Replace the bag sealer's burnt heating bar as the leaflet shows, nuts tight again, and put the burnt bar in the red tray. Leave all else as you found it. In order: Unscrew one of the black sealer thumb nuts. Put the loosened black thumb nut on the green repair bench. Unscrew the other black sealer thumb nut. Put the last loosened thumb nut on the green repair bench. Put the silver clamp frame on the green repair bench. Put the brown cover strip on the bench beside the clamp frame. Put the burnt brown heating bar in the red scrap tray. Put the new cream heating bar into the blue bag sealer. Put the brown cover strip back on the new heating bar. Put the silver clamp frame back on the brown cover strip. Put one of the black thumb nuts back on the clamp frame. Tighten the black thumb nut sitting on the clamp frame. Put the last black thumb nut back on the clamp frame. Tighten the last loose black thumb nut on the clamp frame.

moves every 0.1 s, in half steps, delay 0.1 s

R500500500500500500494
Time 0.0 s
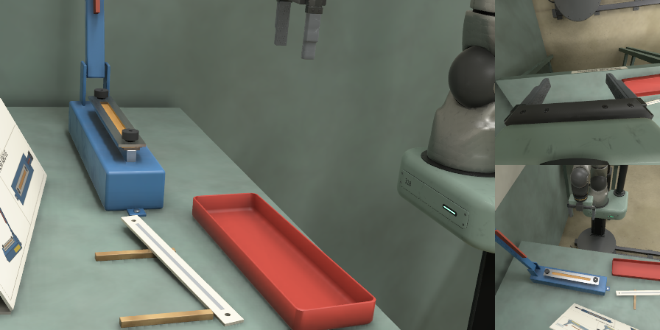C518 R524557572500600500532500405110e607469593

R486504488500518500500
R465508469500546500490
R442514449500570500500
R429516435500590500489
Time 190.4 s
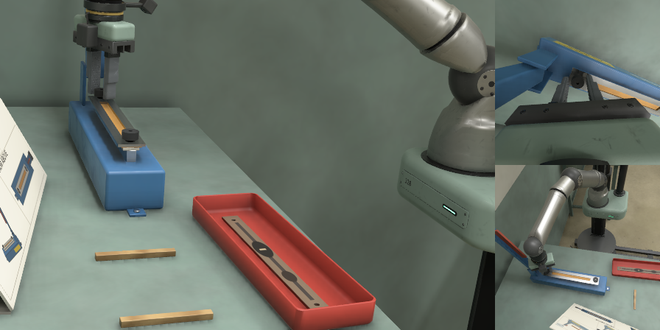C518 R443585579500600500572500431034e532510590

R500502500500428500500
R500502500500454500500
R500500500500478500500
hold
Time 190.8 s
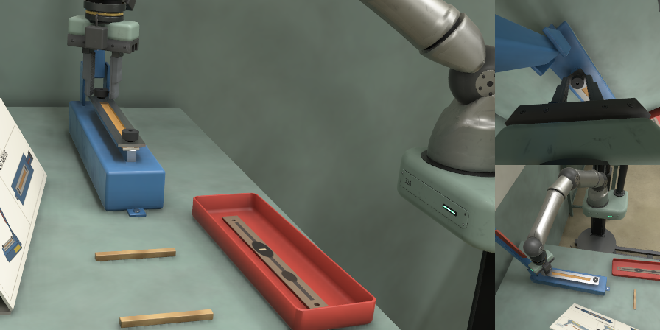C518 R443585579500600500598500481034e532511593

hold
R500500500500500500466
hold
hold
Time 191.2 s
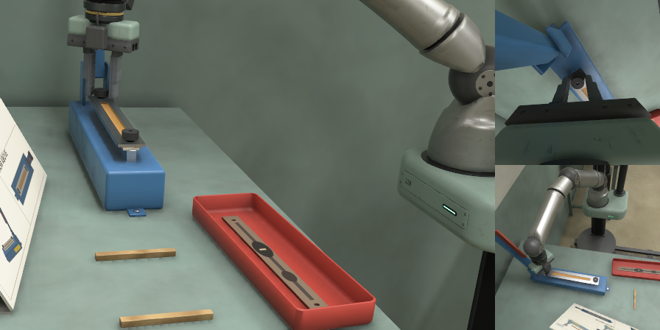C518 R443585580500600500598500482032e532511593

hold
R500500500500504500500
R500500500500516500500
R500500500500534500500
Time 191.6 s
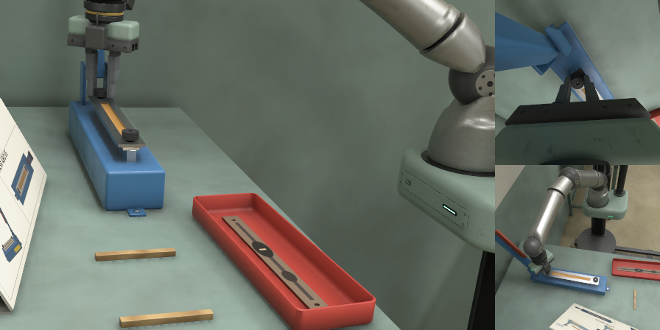C518 R443585580500600500598500480024e532511593

R500500500500562500500
R500500500500588500500
R500500500500598500500
R500500500500598500500
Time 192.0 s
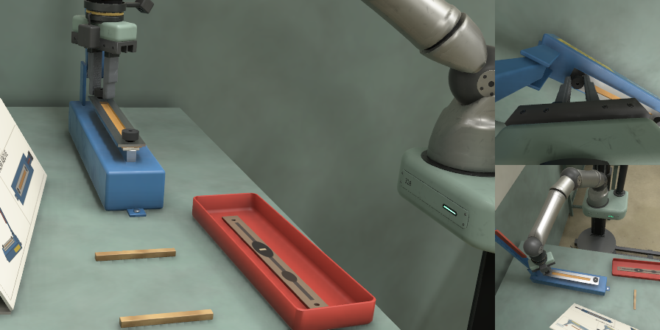C518 R444585579500600500574500433024e532510590

R498500499500600500500
R498500499500600500500
R498500499500600500500
R497500501500600500500
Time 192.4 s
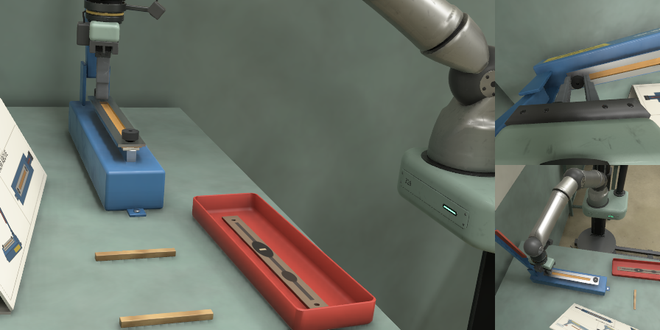C518 R444585579500600500507500400024e532510586

R499500502500600500500
R499500502500600500500
R499500502500600500500
R499500502500600500500
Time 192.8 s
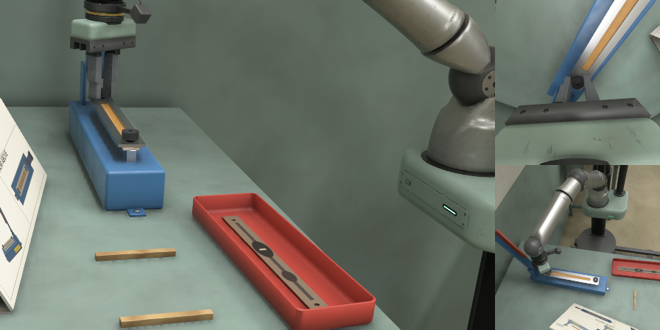C518 R444585579500600500435500424024e533510582

R499500502500600500500
R499500502500600500500
R501500503500600500500
R501500503500600500500
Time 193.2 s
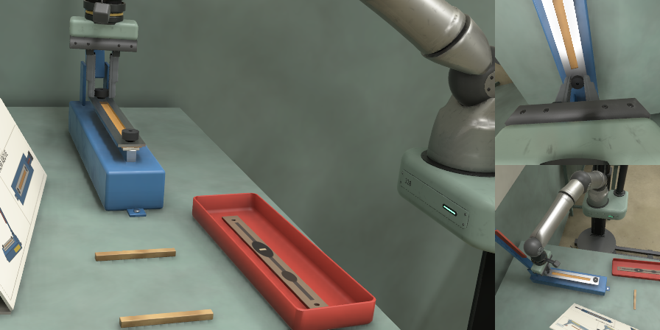C518 R443585579500600500401500490024e533511577

R501500503500600500500
R501500503500600500500
R501500503500600500500
R501500503501600498500
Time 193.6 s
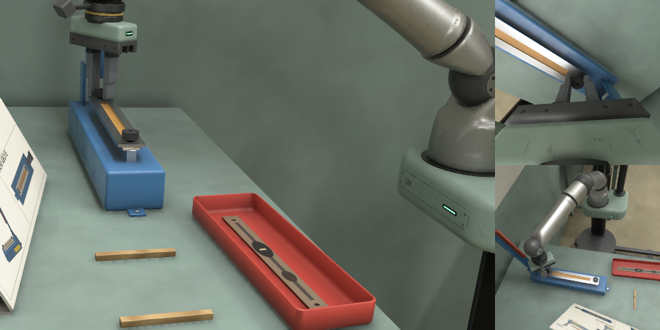C518 R443585579500600500421500562024e533512574

R501500503501600498500
R502500501500592500500
R502500501500556500500
R502500501500520500500
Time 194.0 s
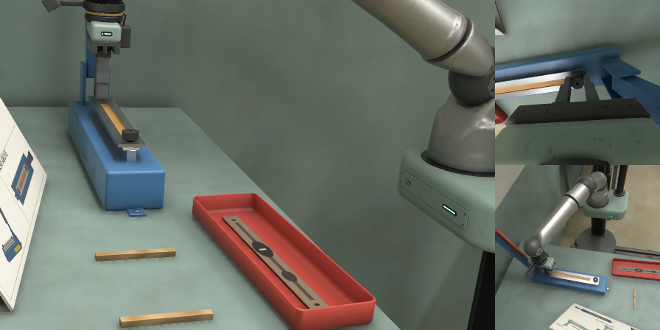C518 R443585579500600500480500598024e533514570

hold
hold
R502500501500498500510
hold
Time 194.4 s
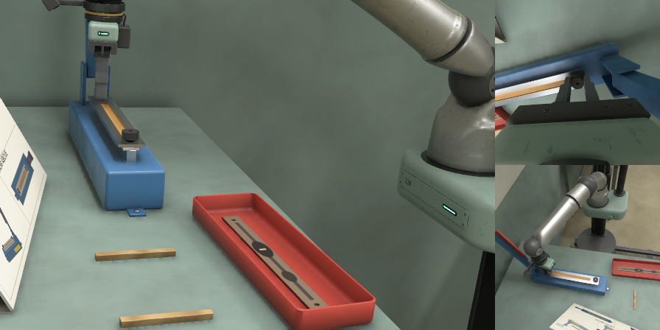C518 R443585579500600500484500599024e533514569

hold
hold
R500500500500492500500
R500500500500458500500
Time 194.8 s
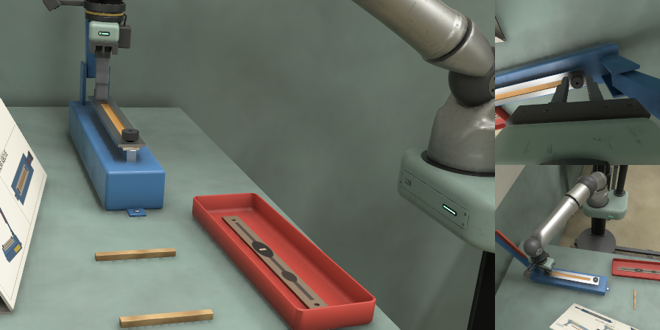C518 R443585579500600500483500598034e533514570

R500500500500420500500
R500500500500404500500
R500500500500400500500
R500500500500400500500
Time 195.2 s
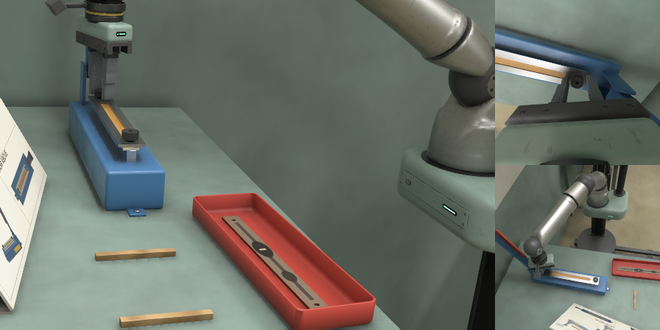C518 R443585579500600500430500572034e533513572

R500498500500400500500
R500500500500400500500
R500500500500400500500
R502500501500400500500
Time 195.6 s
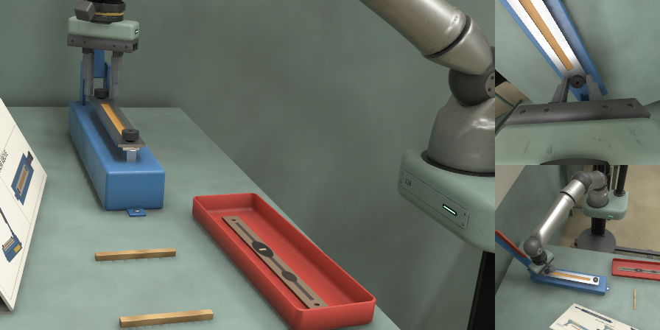C518 R443585579500600500400500503034e533511576

R500500500500400500500
R500500500500402500500
R500500500500402500500
R500500500500400500500
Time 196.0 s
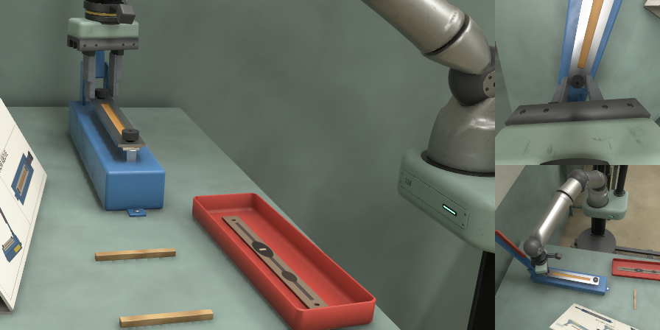C518 R443585579500600500426500433034e533511580

R500500500500400500500
R500500500500400500500
R500500500500400500500
R500500500500400500500
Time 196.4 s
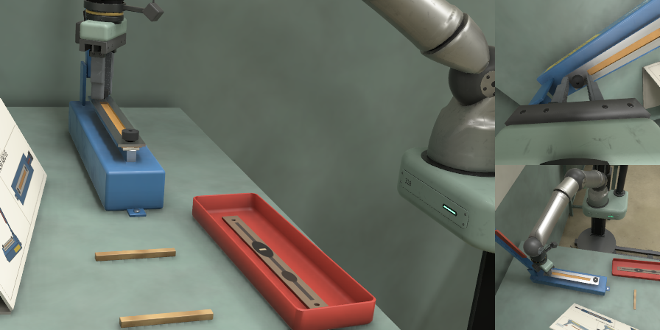C518 R443585579500600500494500400034e532510584

R500500500500400500500
R500500500500402500500
R500500500500402500500
R500500500500400500500
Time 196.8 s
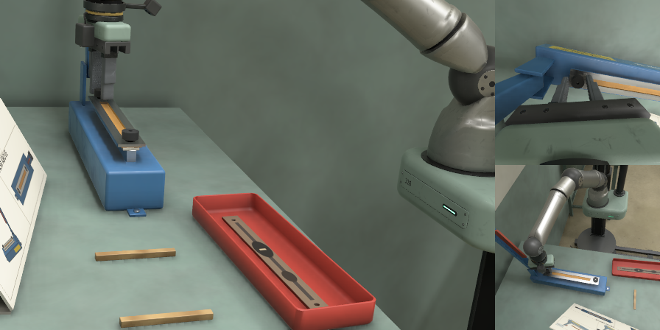C518 R443585579500600500557500418034e532510589

R500500500500404500500
R500500500500428500500
R500500500500454500500
R500502500500478500500
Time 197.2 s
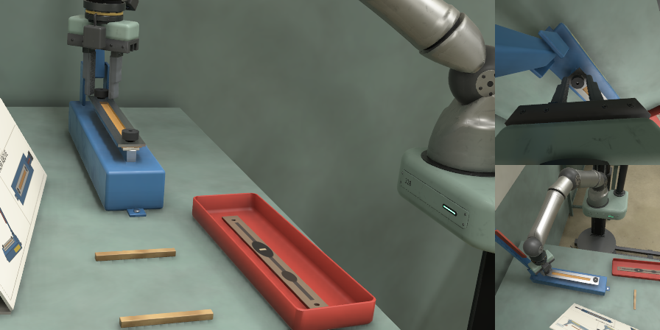C518 R443585579500600500597500476034e532511592

hold
hold
R500500500500500500466
hold
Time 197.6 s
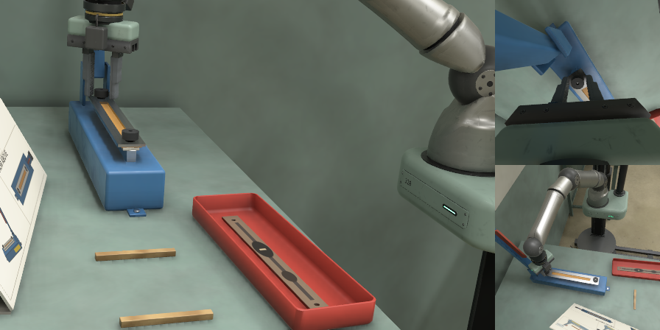C518 R443585580500600500598500482034e531511593

hold
hold
R500500500500504500500
R500500500500516500500
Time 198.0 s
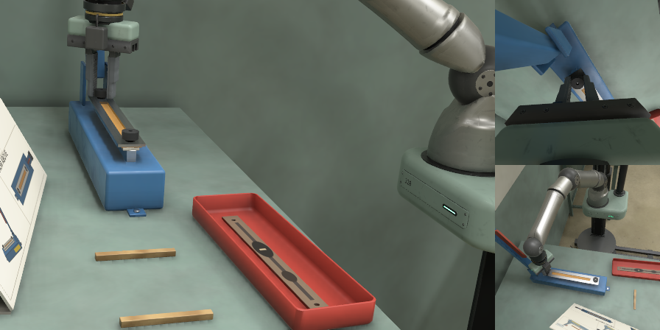C518 R443585580500600500598500482023e531511593

R500500500500534500500
R500500500500564500500
R500500500500590500500
R500500500500600500500
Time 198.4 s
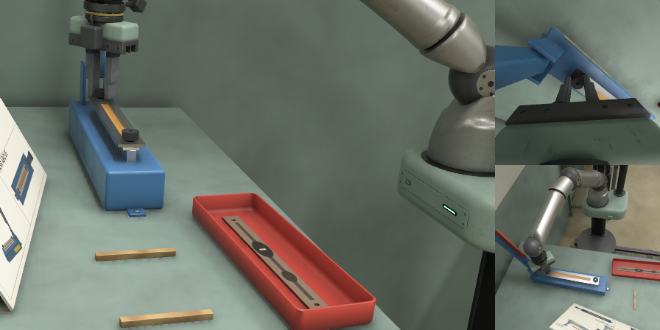C518 R443585580500600500585500447023e532511591

R500500500500602500500
R498500499500602500500
R498500499500602500500
R497500501500602500500
